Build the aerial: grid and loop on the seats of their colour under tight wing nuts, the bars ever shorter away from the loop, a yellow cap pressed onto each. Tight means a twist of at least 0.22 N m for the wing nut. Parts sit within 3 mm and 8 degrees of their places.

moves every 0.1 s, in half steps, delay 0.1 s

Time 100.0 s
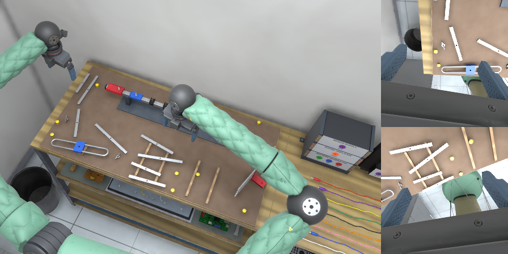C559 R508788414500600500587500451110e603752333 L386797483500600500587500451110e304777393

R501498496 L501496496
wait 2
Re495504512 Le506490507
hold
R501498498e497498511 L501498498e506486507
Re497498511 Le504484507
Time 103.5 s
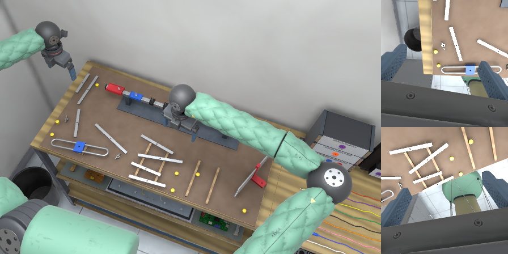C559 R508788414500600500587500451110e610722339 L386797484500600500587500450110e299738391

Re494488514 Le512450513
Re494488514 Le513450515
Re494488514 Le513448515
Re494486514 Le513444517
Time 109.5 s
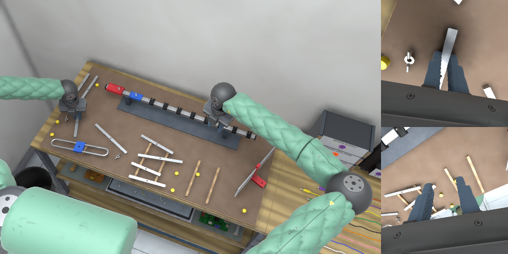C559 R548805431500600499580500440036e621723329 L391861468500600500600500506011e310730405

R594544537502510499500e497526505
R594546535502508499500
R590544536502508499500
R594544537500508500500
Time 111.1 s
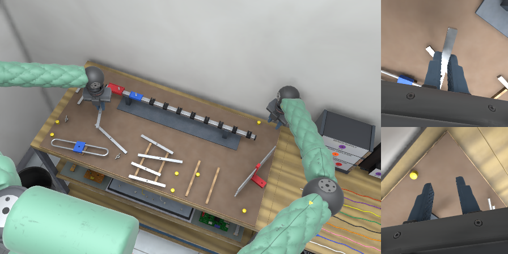C559 R616842460500600500566500425036e613746337 L426835467500600500600500497011e322726416

R499494496500502500500
hold
R499496498500500500500
hold
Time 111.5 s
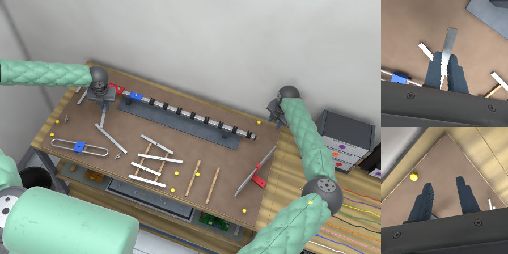C559 R616841459500600500565500424036e613746337 L427835467501600500600499497011e322726416

hold
R503498495 L503498497
R502496493
R503494495 L501496498
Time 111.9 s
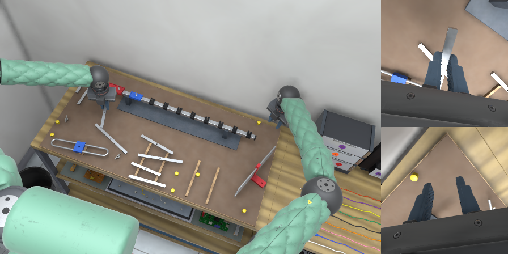C559 R617841460500600500565500424036e613746337 L427835467500600500600500497011e323726416

hold
hold
hold
L544486495500504500500
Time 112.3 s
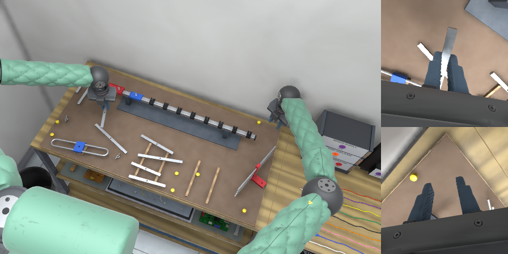C559 R617841460500600500565500424036e613746337 L427835467501600500600499497011e323726416

L590474494500506500500
L612472492501508502500e598492565
L612476492500508500500e602490562
L610478492500508500500e602494557
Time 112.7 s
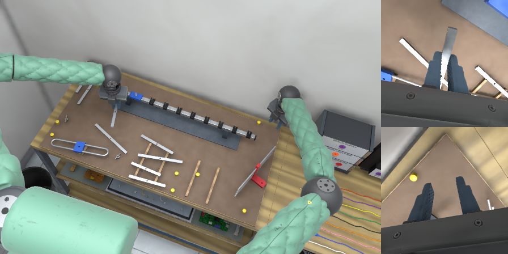C559 R617841460500600500565500424036e613746337 L445831466500600500600500492011e338724426

L608478493500506500500e603498553
L607478493502506499500e608498549
L610482492502508499500e614500548
L608486493500508500500e610506540
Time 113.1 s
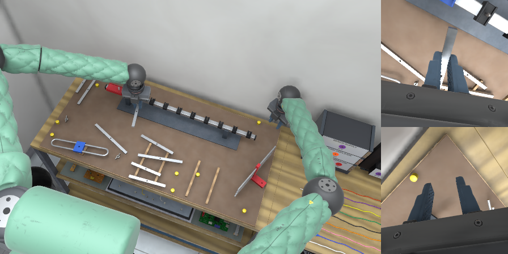C559 R617841460500600500565500424036e613746337 L469827466500600501599500487011e358723436

Re476512524 L610486492499508498500e615506537
L610490492500508500500e616510532
L611486494502508499500e619506527
L610494490502508499500
